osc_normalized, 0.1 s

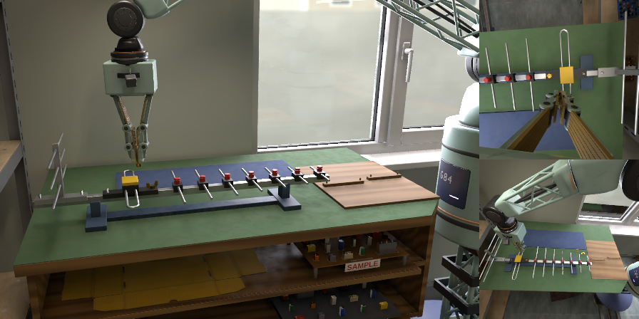R 1017 -112 951, -2 -1 -100, 98 -18 -2, 3. Base. Camera 1041 1078 1293, -23 -93 -29, -97 24 0

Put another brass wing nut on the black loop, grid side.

[0.070, 0.068, 0.009, -0.001, -0.002, 0.097, 1.00, 0.000, 0.000, 0.000]
